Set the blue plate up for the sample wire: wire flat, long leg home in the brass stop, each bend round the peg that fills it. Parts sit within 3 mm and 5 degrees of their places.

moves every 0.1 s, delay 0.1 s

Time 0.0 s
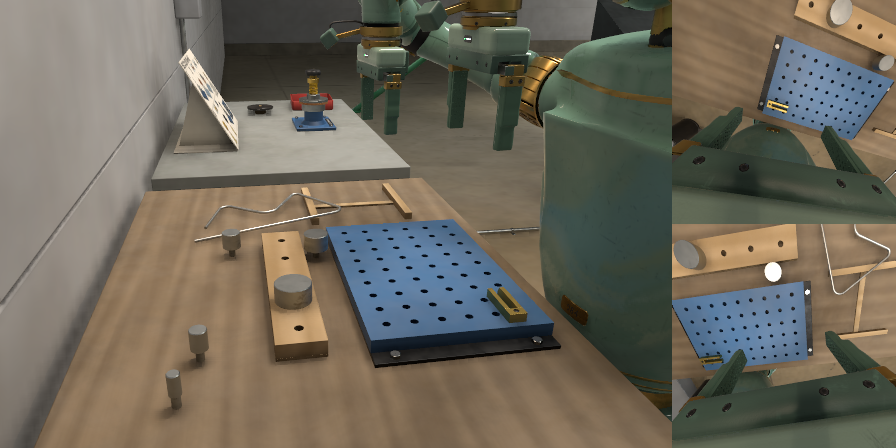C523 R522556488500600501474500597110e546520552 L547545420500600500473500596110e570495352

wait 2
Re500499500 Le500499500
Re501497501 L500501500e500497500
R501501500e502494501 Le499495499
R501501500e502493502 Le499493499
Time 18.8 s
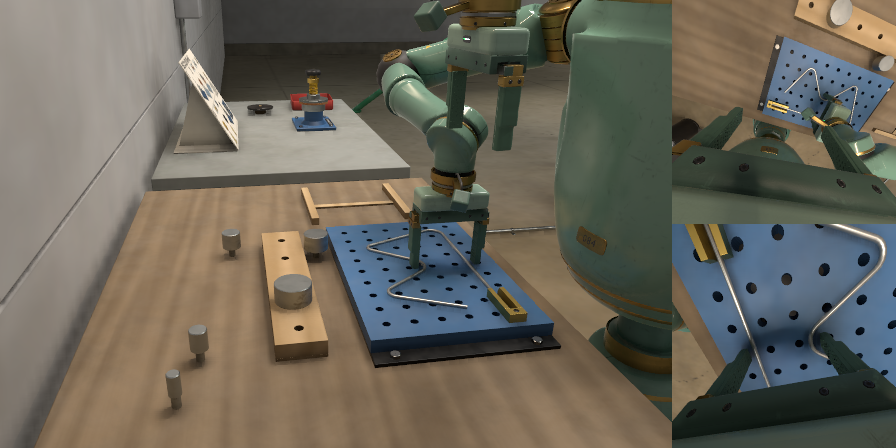C523 R549607459499600502401500483096e535538527 L547545420500600500473500596110e570481352

R490472504499500500500
R480469507
R469476511499500499500
R459485515498500499500
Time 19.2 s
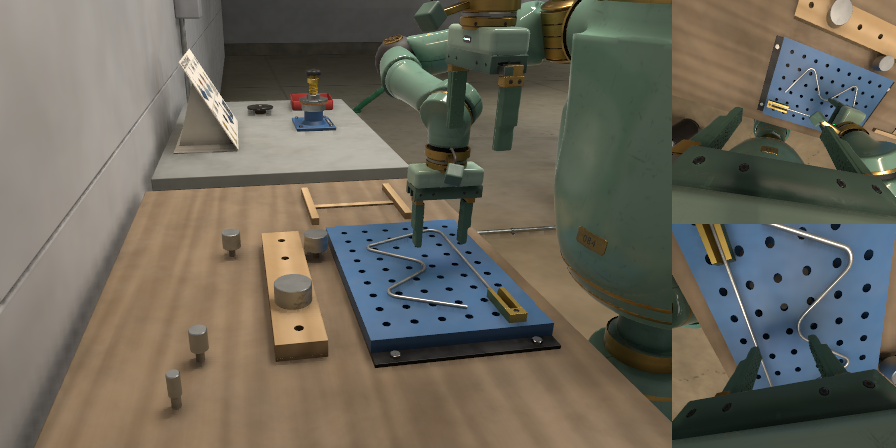C523 R545596461499600500401499483066e534531531 L547545420500600500473500596110e570481352

R454494517497500499500
R452499518497500500500
R452502518497500500500
R452503518497500500500
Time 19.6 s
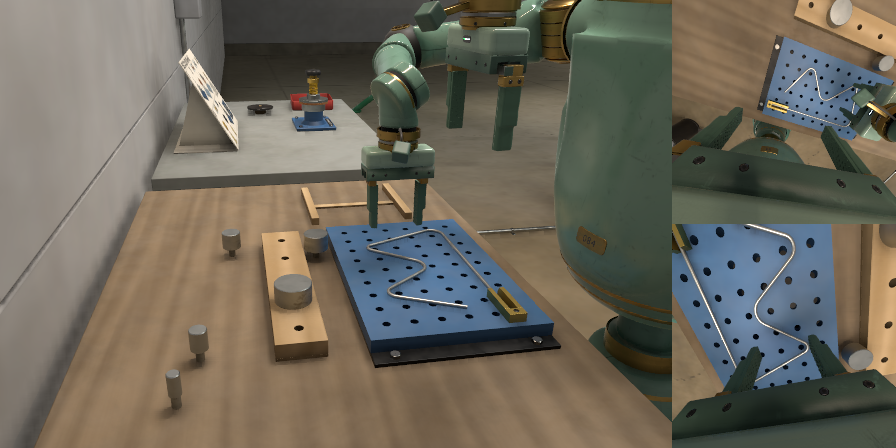C523 R523593469501600496401500483066e539528541 L547545420500600500473500596110e570481352

R452504518498500500500
R455503517498500500500
R459503516498500500500
R465503513498501501500
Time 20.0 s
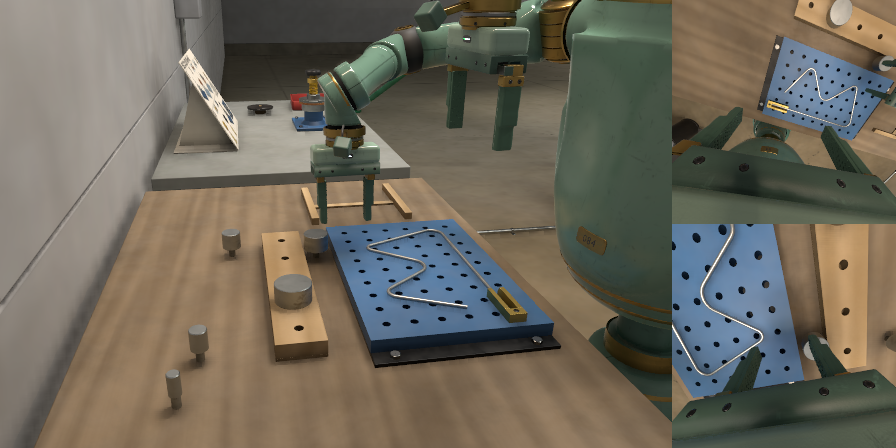C523 R506594476502600493401501483066e540528541 L547545420500600500473500596110e570481352

R477505508
R489506504
R496504502500500500500
hold
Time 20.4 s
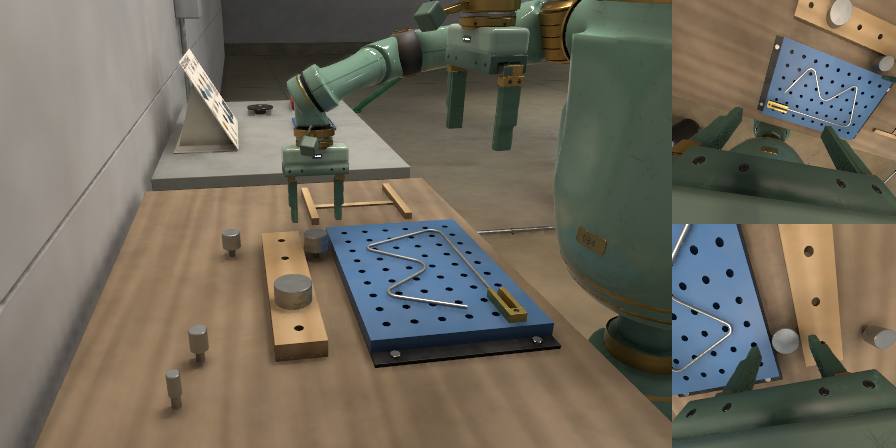C523 R495596480502600491401501484066e539530540 L547545420500600500473500596110e570481352

hold
hold
R501506500500500501500
R502512500
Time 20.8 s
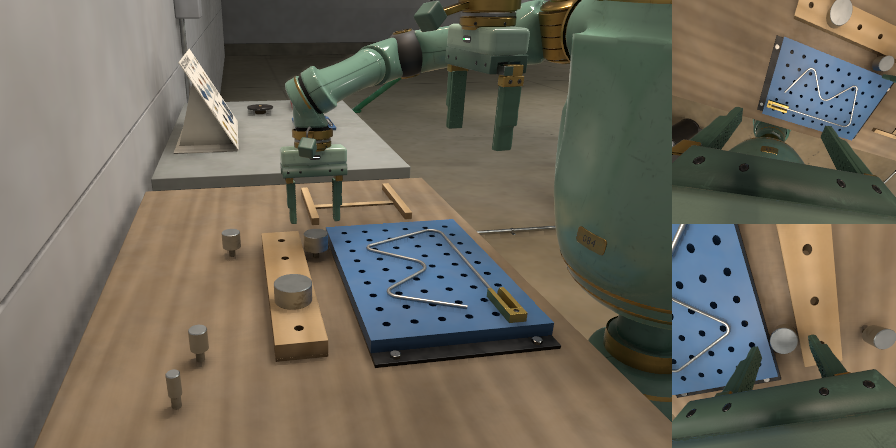C523 R495597480502600491401501483066e539530539 L547545420500600500473500596110e570481352

R502516500
R501516500
R500515500
R501512500
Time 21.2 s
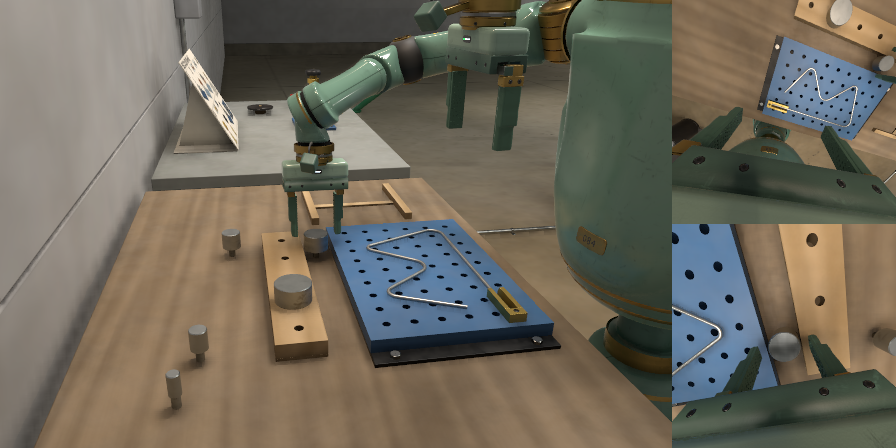C523 R495604480502600491401500483066e539534539 L547545420500600500473500596110e570481352

R501506500
hold
R500500500
R500500500500500500460
R500500500500500500460
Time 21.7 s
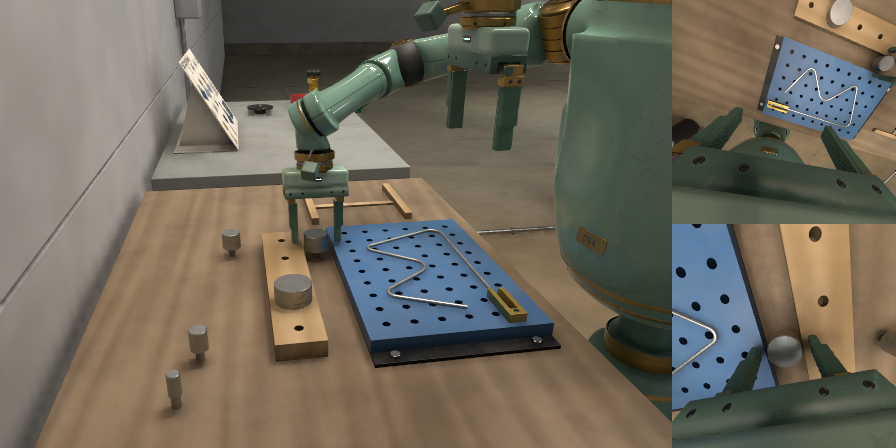C523 R495606480502600491401500483066e539535538 L547545420500600500473500596110e570481352

R501499500500500500460
R501499500500500501490
R501494500500500501490
R500485500500500500490
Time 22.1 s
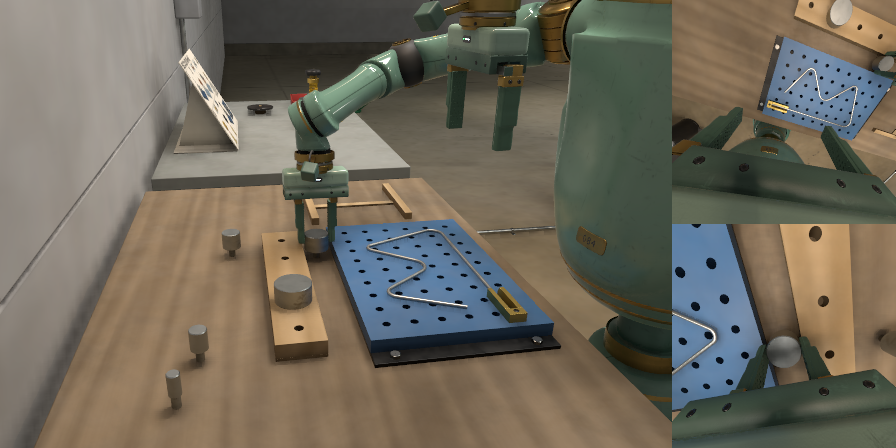C523 R495606480501600491401500483043e540535539 L547545420500600500473500596110e570481352

R501474499
R503464498
R507465495
R513476492
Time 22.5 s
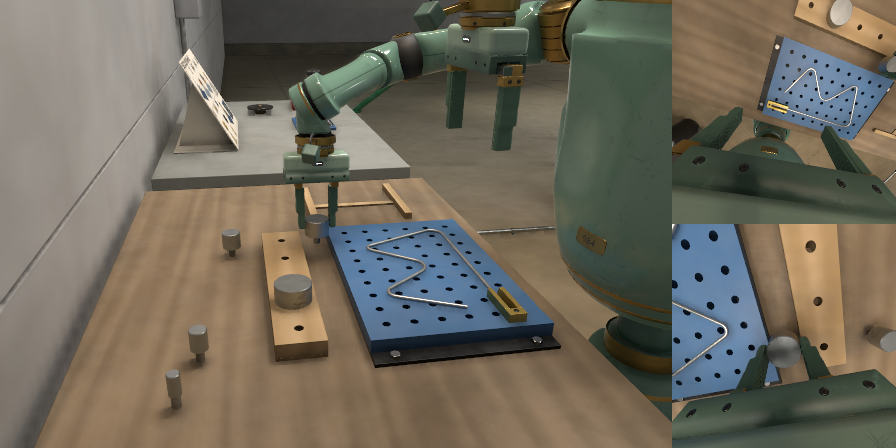C523 R496597480501600491401500483043e539530540 L547545420500600500473500596110e570481352

R523490486
R533498480
R540501476
R543503475
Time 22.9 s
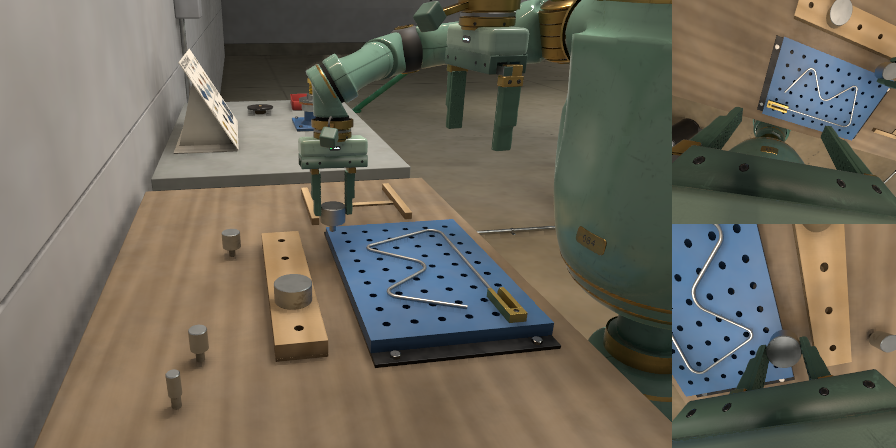C523 R507592473501600491401499484043e539528541 L547545420500600500473500596110e570481352

R544503474500499499500
R544503475
R541503476
R536503480
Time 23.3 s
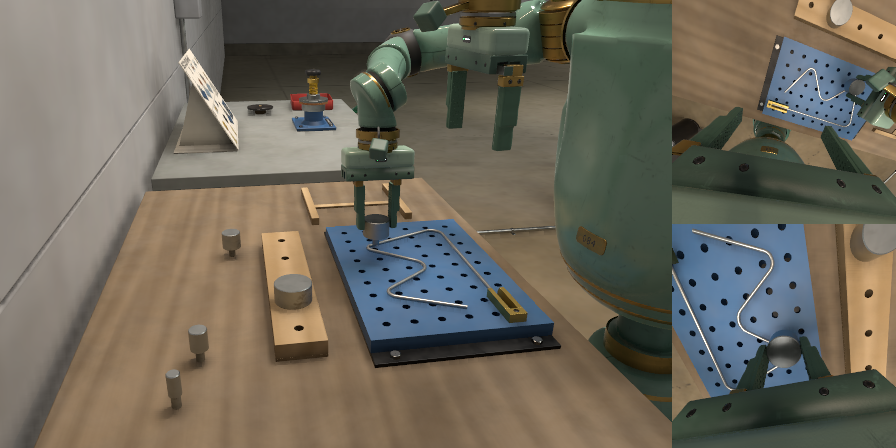C523 R525594462501600491401500483043e537530536 L547545420500600500473500596110e570481352

R526503485
R514505492
R506505497
hold
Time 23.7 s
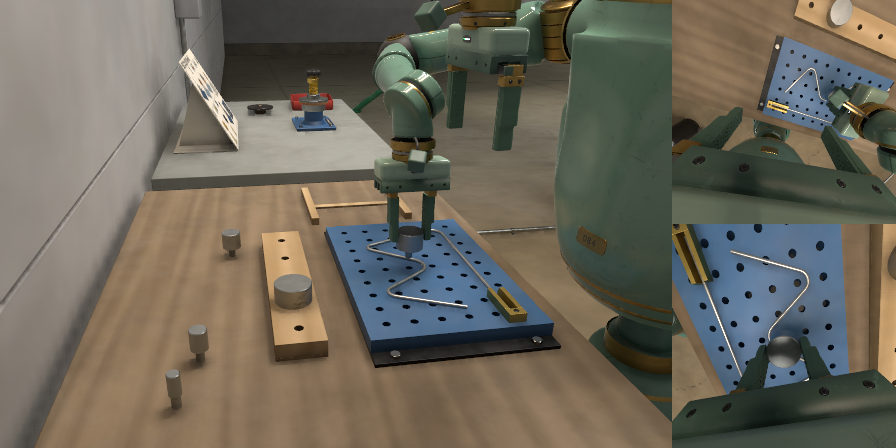C523 R534596456502600491401500483043e535533533 L547545420500600500473500596110e570481352

hold
hold
R500504501
R499509502
